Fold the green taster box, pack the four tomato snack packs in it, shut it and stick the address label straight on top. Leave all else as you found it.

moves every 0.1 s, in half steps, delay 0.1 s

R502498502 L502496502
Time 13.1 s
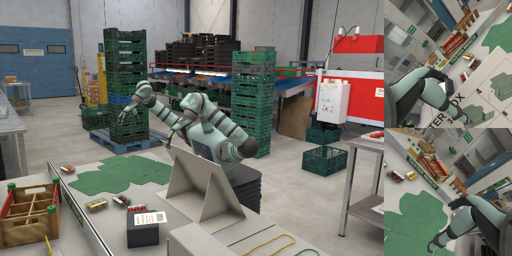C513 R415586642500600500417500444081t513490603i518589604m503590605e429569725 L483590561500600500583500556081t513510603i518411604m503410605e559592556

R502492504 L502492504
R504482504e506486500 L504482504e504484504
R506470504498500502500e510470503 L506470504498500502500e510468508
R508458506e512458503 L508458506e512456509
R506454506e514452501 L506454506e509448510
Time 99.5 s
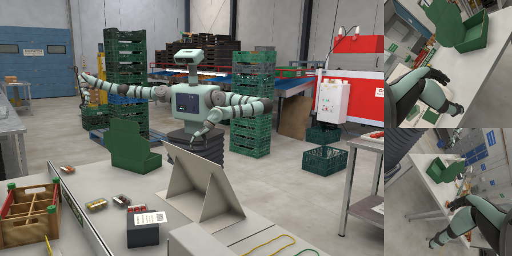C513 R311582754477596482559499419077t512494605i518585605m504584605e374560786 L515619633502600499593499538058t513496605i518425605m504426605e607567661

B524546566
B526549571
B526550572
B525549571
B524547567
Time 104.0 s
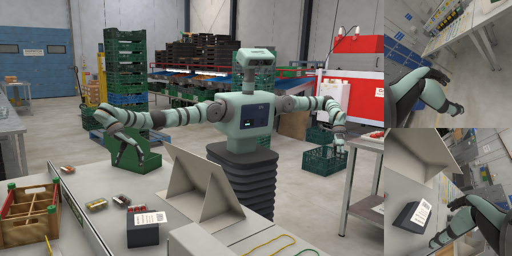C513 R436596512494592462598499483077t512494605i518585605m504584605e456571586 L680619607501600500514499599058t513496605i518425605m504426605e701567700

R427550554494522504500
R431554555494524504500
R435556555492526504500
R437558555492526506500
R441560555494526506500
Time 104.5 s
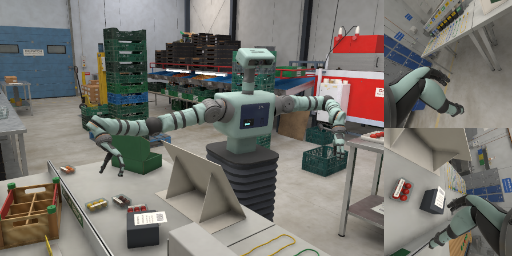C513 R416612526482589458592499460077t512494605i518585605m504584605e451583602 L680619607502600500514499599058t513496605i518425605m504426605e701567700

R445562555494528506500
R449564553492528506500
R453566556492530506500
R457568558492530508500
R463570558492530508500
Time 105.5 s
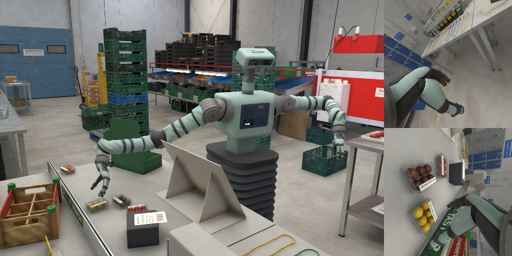C513 R396641549458582461567499426077t512494605i518585605m504584605e456604623 L680619607502600500514499599058t513496605i518425605m504426605e701567700

hold
hold
hold
R502496498
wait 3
R498524492500498500500
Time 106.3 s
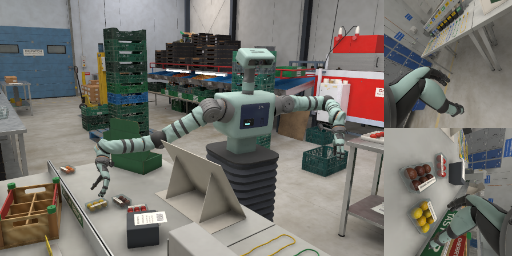C513 R396641549458582461567500426077t512494605i518585605m504584605e456604623 L680619607502600500514499599058t513496605i518425605m504426605e701567700

R497552486502496502500
R499564490
R500560496
R500534502500500500500
hold
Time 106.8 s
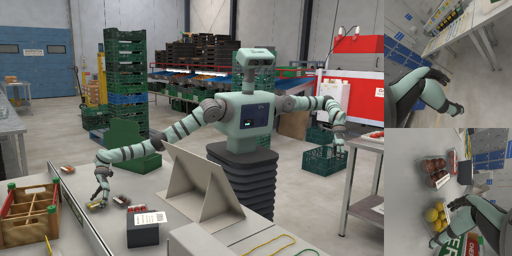C513 R396655547458582461569500427077t512494605i518585605m504584605e458605614 L680619607502600500514499599058t513496605i518425605m504426605e701567700

R502496502
hold
Rt500502500i500497500m500497500
Rt500507500i500492500m500492500
Rt500511500i500488500m500488500
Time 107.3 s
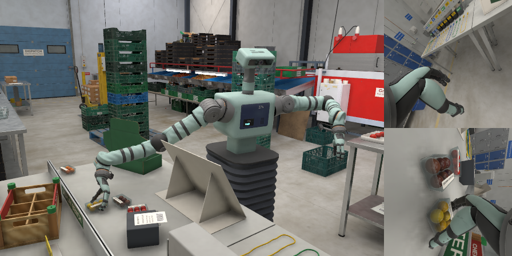C513 R396655547458582461569500427075t513496605i518583606m504583605e458605614 L680619607502600500514499599058t513496605i518425605m504426605e701567700

Rt500510500i500489500m500488500
Rt500509500i500489500m500488500
Rt500510500i500489500m500488500
Rt500499500i500499500m499500500
Rt500504500m500501500
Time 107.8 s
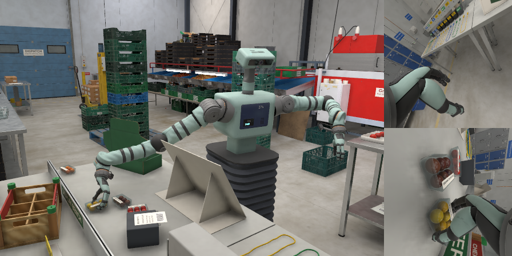C513 R396655547458582461569500427051t513505605i518568606m504569606e458605614 L680619607502600500514499599058t513496605i518425605m504426605e701567700

Rt500509500i500499500m500500499
Rt500512500i500496500m500497499
R502494500t500510500i500495500
R500484500i500493499m500495499
R498470502t500509499
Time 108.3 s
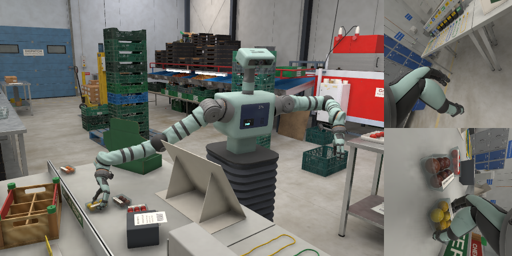C513 R396655547458582461569500427051t513507605i518570606m503571605e457605615 L680619607502600500514499599058t513496605i518425605m504426605e701567700

R492436502500502500500m500495499
R486404501
R486394503500502500500
R486392505500504500500
R485392511500506500500
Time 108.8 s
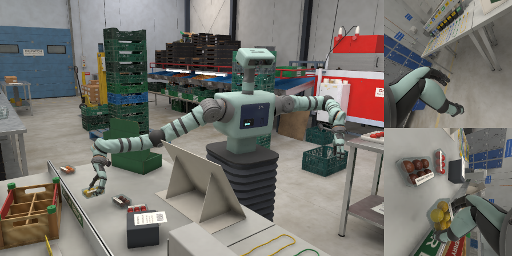C513 R392634547457582462567501426049t513507605i518569605m503569605e452597620 L680619607502600500514499599058t513496605i518425605m504426605e701567700

R485394517500506500500
R485394523498506500500
R484396529498508500500
R486398537500508500500
R488402545500510500500
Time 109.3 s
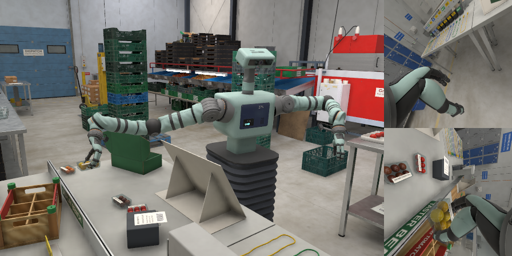C513 R388605553455582465562500422049t513507605i518568605m503569605e447583627 L680619607502600500514499599058t513496605i518425605m504426605e701567700

R489408552500510500500
R489410558500510502500
R491416566500512502500e498474530
R492424574500514500500e501492518
R494438584500514500500e503502520
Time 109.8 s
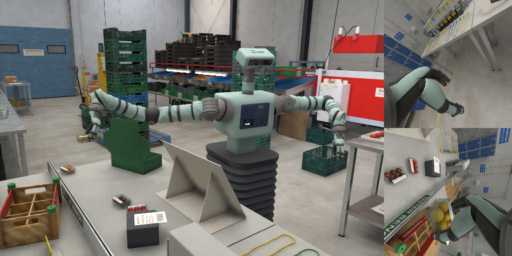C513 R384581570451582470553500415049t513507605i518568605m503569605e446574636 L680619607502600500514499599058t513496605i518425605m504426605e701567700

R496452584500514500500e505502528
R499472554e505502520
R501490518
hold
hold
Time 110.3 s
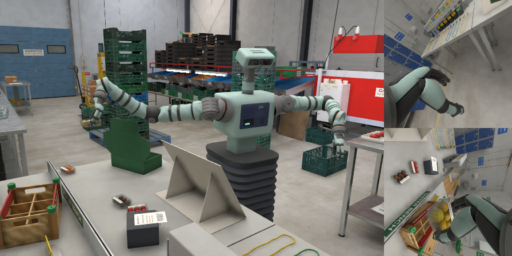C513 R383572584449582473547500412049t513507605i518568605m503569605e446574639 L680619607502600500514499599058t513496605i518425605m504426605e701567700

R502498498500502500500
hold
B501500497
B504502487
B508504472
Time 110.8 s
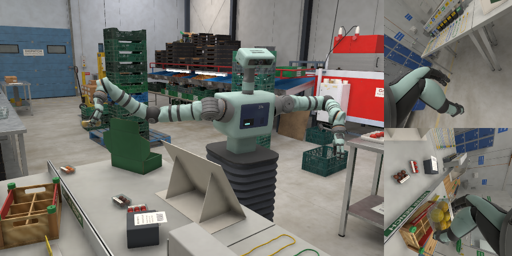C513 R382572585449582474545500411049t513507605i518568605m503569605e447574641 L679619606502600500515499599058t513496605i518425605m504426605e703567697

B512505459
B516505448
B519506439
Rt499510500m501496500 B521507432
B521508429
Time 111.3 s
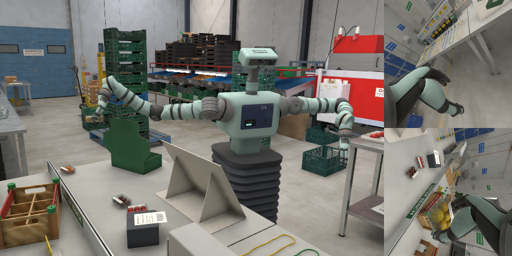C513 R378572616445582484528500404049t513507605i518568605m503569605e453574661 L674619580502600500533499594058t513496605i518425605m504426605e715567662

B521508430
B520507433
B518506439
B515505448
B512505459
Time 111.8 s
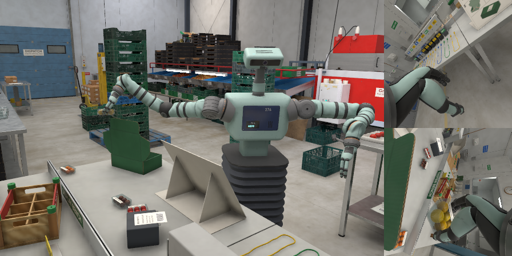C513 R382572658442582499502500400049t512507605i518568605m504569605e465574682 L659619548502600500556499583058t513496605i518425605m504426605e719567619

B509503472
B504501486
hold
hold
hold
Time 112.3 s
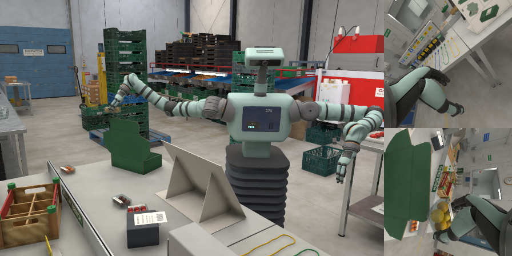C513 R385572669443582503495500400049t512507605i518568605m504569605e468574686 L653619540502600500562499578058t513496605i518425605m504426605e719567610

Rt501510499
hold
hold
hold
hold
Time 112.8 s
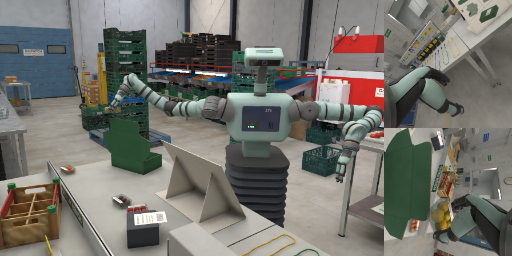C513 R385572670443582503495500400049t513507604i518569605m504569605e468574686 L653619540502600500562499579058t513496605i518425605m504426605e719567610

R531504530500506500500
R559514557500512500500
R567530559500514500500
R564546549500514500500
R551566531500514500500e553574513
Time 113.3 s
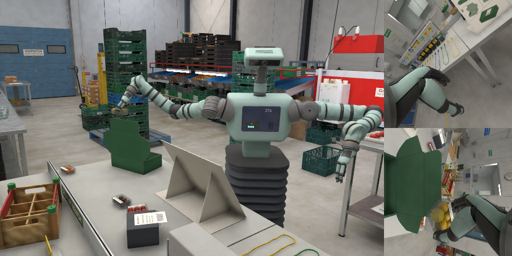C513 R396578681443582508486500401049t513507604i518569605m504569605e481585695 L653619541502600499562499579058t513496605i518425605m504426605e719567610

R537582514500516498500e544582494
R524590499500518498500
R513592489500520498500
R505592482500520500500e526578459
R501590478500520500500t502509500m499496499e521576449
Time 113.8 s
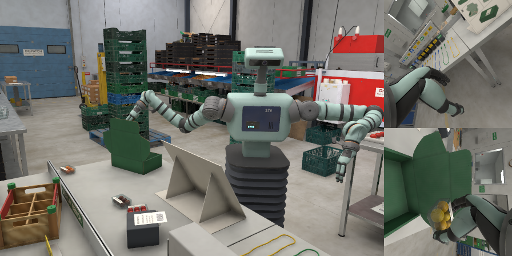C513 R404602683445582518469500405049t513507604i518569605m504569605e491608689 L653619541502600499562499579058t513496605i518425605m504426605e719567610

R493590476500522498500e517568443
R487590475500524500500e513560441
R479588479500524500500e509554436
R477580481500522500500e503542442
R485548489500514500500t499510500i499495500e502524464
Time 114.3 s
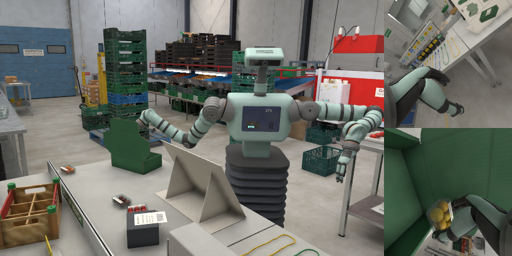C513 R400628677451582529449500414049t514507605i518568605m503569605e495624673 L653619540502600500562499579058t513496605i518425605m504426605e719567610

hold
R500498500
R502496500
R502502500
R500532500
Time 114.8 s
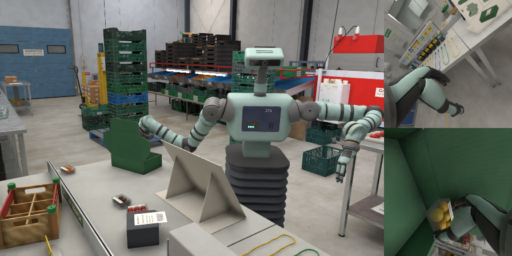C513 R399633677452582531446500416049t514507605i517569605m503569605e495625671 L653619541502600499562499579058t513496605i518425605m504426605e719567610

R498564500t498509499
R500578500
R500576498500502500500e514520471
R500560498e507514474
R502542500e507508486
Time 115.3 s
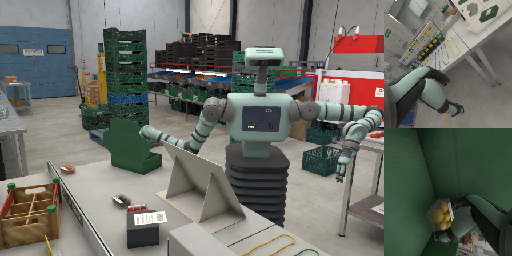C513 R399651676452582531445500416049t512507605i517569605m503569605e498630665 L653619540502600500562499579058t513496605i518425605m504426605e719567610

R502522500
hold
hold
hold
Rt501507500i500496500m501497500
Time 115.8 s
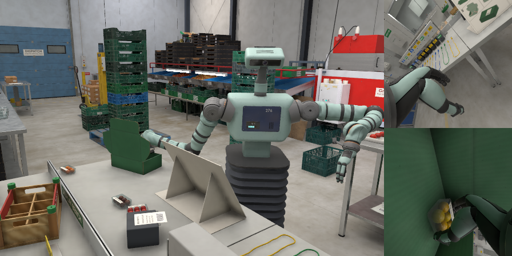C513 R399655677452582531445500416051t511506604i517569605m503570605e499631664 L653619540502600500562499579058t513496605i518425605m504426605e719567610

Rt501502500i500499500m500499500
Rt500499500i500501500m500501500
Rt500499500i500501500m500501500
Rt500498500i500502500m500502500
Rt500498500i500503500m500503500
Rt500496500i500504500m500504500
Rt500497500m500504500
Rt500499500m500504500
hold
R500492500
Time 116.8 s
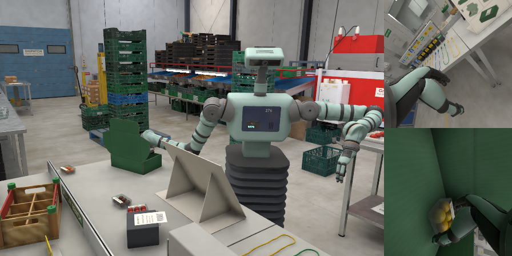C513 R399656677452582531445500416060t511502604i517574605m503576605e499631664 L653619540502600500562499579058t513496605i518425605m504426605e719567610

R500464500
R500434500
R502428502m500499500e489486517
R504434504i500501500e487486515
R504436504t501501500m500499500e489484521
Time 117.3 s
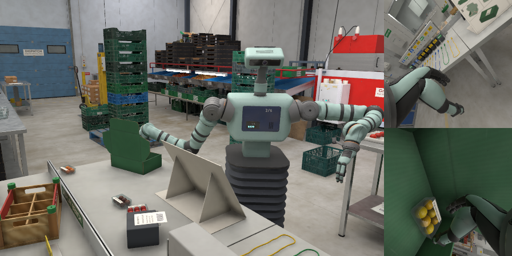C513 R400641677452582531445500416060t511502604i517574605m503576605e497628668 L653619540502600499562499579058t513496605i518425605m504426605e719567610

R502442504i501501500e489484521
R502464502t502501500
R500486502
hold
hold
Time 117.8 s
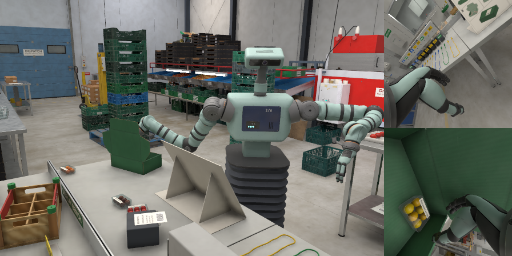C513 R400633678452582531445500416059t513503604i518575605m503575605e495625671 L653619540502600500562499579058t513496605i518425605m504426605e719567610

hold
hold
hold
R500500500
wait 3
R544484506496490494500t500495500i500506500m500505500
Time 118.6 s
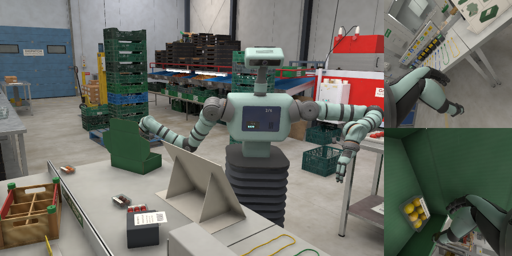C513 R400633678452582531445500416059t513503604i518575605m503576605e495625671 L653619540502600500562499579058t513496605i518425605m504426605e719567610

R587470512495480490500t500491500i500509500m500509500
R604466505493478488500e563490551
R605470491493478486500e564488545
R599478475493478486500e566488539
R594488459493478486500e564490531
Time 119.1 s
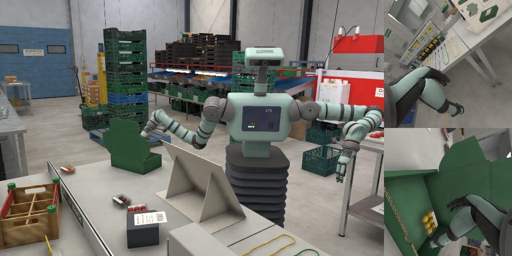C513 R426626677457588518463500407077t513494604i518584605m503584605e512623684 L654619541502600499562499579058t513496605i518425605m504426605e719567610

R587498442495480484500e559492519
R580506432495480484500e552496511
R572512424495478486500e544500502
R566516419495480486500e534506494
R557520413495480486500e521510487
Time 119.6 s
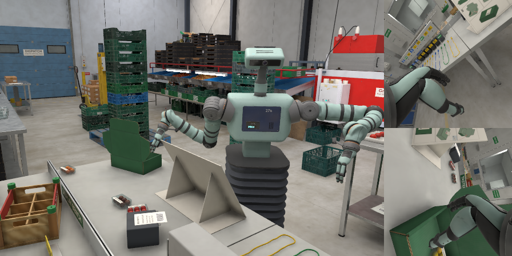C513 R449629658466594507481501402077t513494604i518584605m503584605e526623685 L653619541502600499562499579058t513496605i518425605m504426605e719567610

R547524408497480486500e511510487
R539524404497482486500e500502496
R533524400497482486500e486506491
R523522399499482486500e467516478
R513520397499482486500e452520467
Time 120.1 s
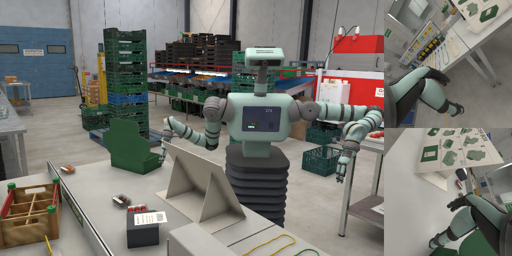C513 R460636631477597501498501400077t513494604i518584605m503584605e524627681 L654619540501600499562499579058t513496605i518425605m504426605e719567610

R503516394499482488500e438520461
R495510392499482488500e426518456
R485504393499484488500e414514450
R475498397501484490500e409506443
R467492398501484490500e405498437
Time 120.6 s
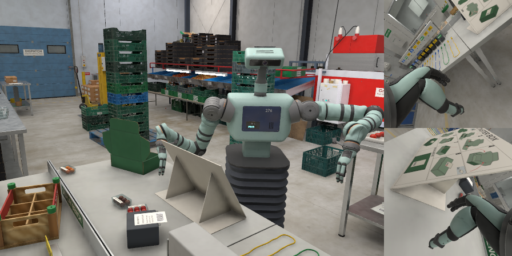C513 R458639602488599499515501401077t513494604i518584605m503584605e502630668 L653619540501600500562499579058t513496605i518425605m504426605e719567610

R461484400499486490500e405488429
R453478405500486492500e408480425
R449474409500486492500e412470419
R444468411500486492500e418462416
R444466421500488492500e430458418
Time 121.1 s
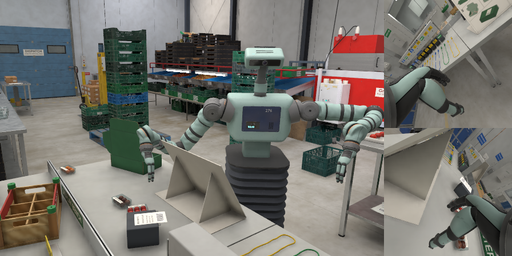C513 R446634575498600500529501404077t513494604i518584605m503584605e477623646 L653619540502600500562499579058t513496605i518425605m504426605e719567610

R464476454
R489488487498498500500
hold
hold
hold
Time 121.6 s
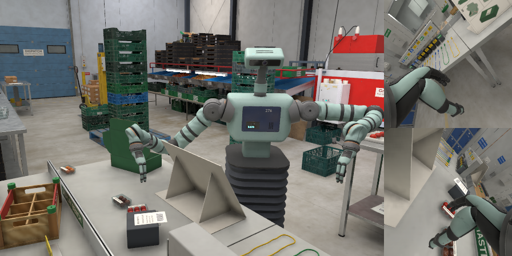C513 R442631569500600500532500405077t513494604i518584605m503584605e472620640 L653619540502600500562499579058t513496605i518425605m504426605e719567610

hold
Re489488517
Re470460547
Re459438562
Re457424562
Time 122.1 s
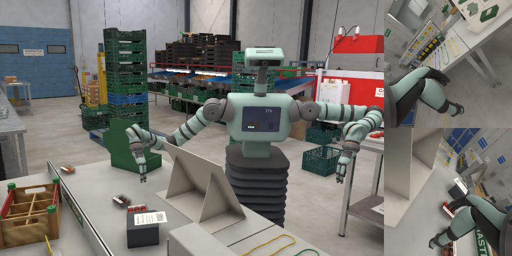C513 R442631568500600501532501405077t513494604i518584605m503584605e467612648 L653619540502600500562499579058t513496605i518425605m504426605e719567610

Re457416554
Re460406544
Re464402532
Re469398520
Re478416509
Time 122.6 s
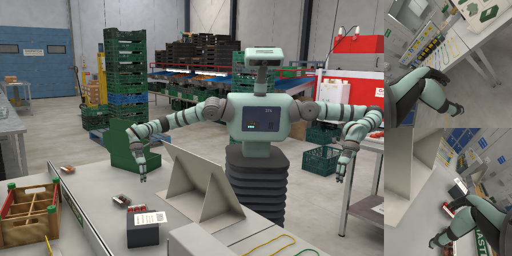C513 R442631569500600501532501405077t513494604i518584605m503584605e456586658 L653619540502600500562499579058t513496605i518425605m504426605e719567610

hold
Re498488502
hold
hold
R506504470
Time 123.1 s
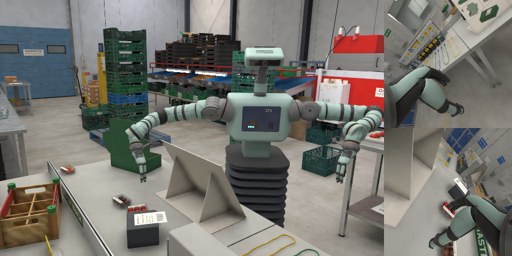C513 R442631569500600500532500405077t513494604i518584605m503584605e454580658 L653619540502600500562499579058t513496605i518425605m504426605e719567610

R507512440
R496512428
R486510421
R486514421
R492518423
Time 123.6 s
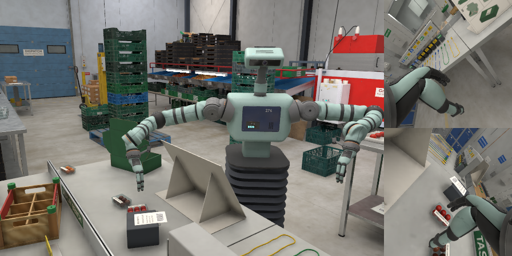C513 R440636549500600501532501405077t513494604i518584605m503584605e452584639 L653619540502600500562499579058t513496605i518425605m504426605e719567610

R500522424
R506522430
R506512458
R505502486
hold
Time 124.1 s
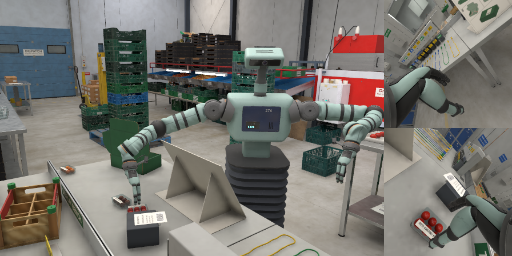C513 R441641534500600501532500405077t513494604i518584605m503584605e454590624 L653619540502600500562499579058t513496605i518425605m504426605e719567610

hold
hold
hold
R502498502
hold
